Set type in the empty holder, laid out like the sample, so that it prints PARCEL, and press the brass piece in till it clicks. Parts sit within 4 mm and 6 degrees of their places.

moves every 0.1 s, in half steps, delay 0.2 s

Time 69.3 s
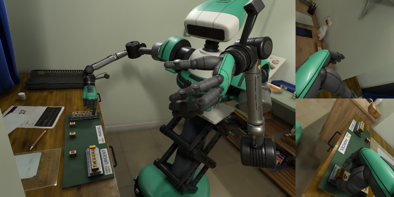C527 R442637469500600500534500406021t515522624i515572626m506543574r490540566l478539559e488561543 L522529328403526502495474597096t515512623i521394624m504394625r487393622l472396602e602587353

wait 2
Rt501505500i500494500
hold
Rt500505500i500494500
Rt500504500i500494500
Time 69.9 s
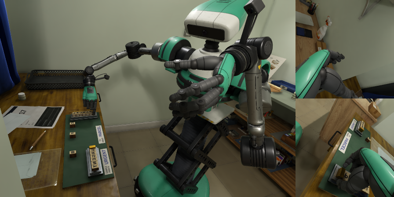C527 R442638469500600500534500406021t515522624i515572626m506543574r490540566l478539559e488562543 L522529328403526502495474597096t515512623i521394624m504394625r487393622l472396602e602587353

Rt500504500i500498499
Rt500504500i500499499
Rt500503499i501493498
Rm500500498r500501498l501501498
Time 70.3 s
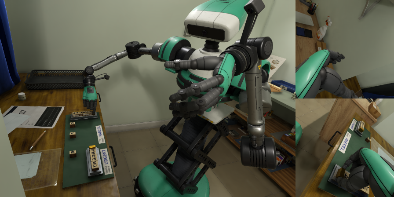C527 R442638469500600500534500406012t515527624i515566626m507543574r490540566l478539559e488562543 L522529328403526502495474596096t515512623i521394624m504394625r487393622l472396602e602587353

Rm500500497r500500497
R500496500m500500497r500500497l501500497
R500494500m500500497r500500497l500500498
R499490502
hold
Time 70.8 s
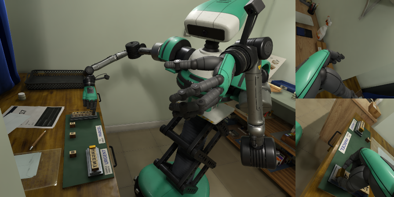C527 R442637469500600500534500406012t515527624i515565626m507544571r490540563l479540557e488562543 L522529328403526502495474596096t515512623i521394624m504394625r487393622l472396602e602587353

hold
R502498501
hold
Ri500495499r500501500
